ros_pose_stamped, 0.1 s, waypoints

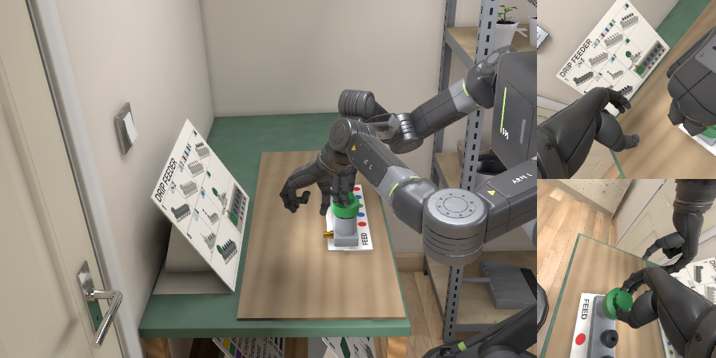R 435 -56 146, 0 0 -100, 47 88 0, 30, tips 15 23 124, 24 67 126, 6 68 125, -10 42 56, -22 41 51. L 530 40 177, 0 0 -100, -92 39 0, 52, tips 15 -13 125, 24 -81 126, 6 -80 125, -10 -40 66, -21 -39 60. Base. Camera 565 1095 843, 4 -87 -49, -100 -1 -7
right_pose: {position: {x: 0.4349, y: -0.0559, z: 0.1463}, orientation: {x: 0.241, y: 0.970, z: 0.002, w: 0.001}}
right_gripper: {position: 0.0297}
right_thumb: {thumb_x: 0.0149, thumb_y: 0.0231, thumb_z: 0.1242}
right_index: {index_x: 0.0241, index_y: 0.0674, index_z: 0.1256}
right_middle: {middle_x: 0.0060, middle_y: 0.0681, middle_z: 0.1246}
right_ring: {ring_x: -0.0103, ring_y: 0.0420, ring_z: 0.0561}
right_little: {little_x: -0.0218, little_y: 0.0414, little_z: 0.0508}
left_pose: {position: {x: 0.5298, y: 0.0397, z: 0.1769}, orientation: {x: 0.552, y: -0.834, z: 0.000, w: 0.003}}
left_gripper: {position: 0.0521}
left_thumb: {thumb_x: 0.0150, thumb_y: -0.0134, thumb_z: 0.1245}
left_index: {index_x: 0.0243, index_y: -0.0807, index_z: 0.1259}
left_middle: {middle_x: 0.0063, middle_y: -0.0803, middle_z: 0.1253}
left_ring: {ring_x: -0.0098, ring_y: -0.0402, ring_z: 0.0658}
left_little: {little_x: -0.0212, little_y: -0.0388, little_z: 0.0598}
base: {forward: 0.0000, left: 0.0000, turn_left: 0.000}

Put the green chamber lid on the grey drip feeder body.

right_pose: {position: {x: 0.4353, y: -0.0556, z: 0.1391}, orientation: {x: 0.237, y: 0.972, z: 0.000, w: -0.003}}
right_gripper: {position: 0.0151}
right_thumb: {thumb_x: 0.0173, thumb_y: 0.0507, thumb_z: 0.1151}
right_index: {index_x: 0.0220, index_y: 0.0516, index_z: 0.1202}
right_middle: {middle_x: 0.0057, middle_y: 0.0551, middle_z: 0.1196}
right_ring: {ring_x: -0.0105, ring_y: 0.0423, ring_z: 0.0560}
right_little: {little_x: -0.0212, little_y: 0.0405, little_z: 0.0512}
left_pose: {position: {x: 0.5307, y: 0.0394, z: 0.1762}, orientation: {x: 0.552, y: -0.834, z: 0.000, w: 0.003}}
left_gripper: {position: 0.0526}
left_thumb: {thumb_x: 0.0151, thumb_y: -0.0127, thumb_z: 0.1245}
left_index: {index_x: 0.0243, index_y: -0.0809, index_z: 0.1259}
left_middle: {middle_x: 0.0063, middle_y: -0.0807, middle_z: 0.1252}
left_ring: {ring_x: -0.0099, ring_y: -0.0402, ring_z: 0.0656}
left_little: {little_x: -0.0209, little_y: -0.0387, little_z: 0.0599}
base: {forward: 0.0000, left: -0.0004, turn_left: 0.000}
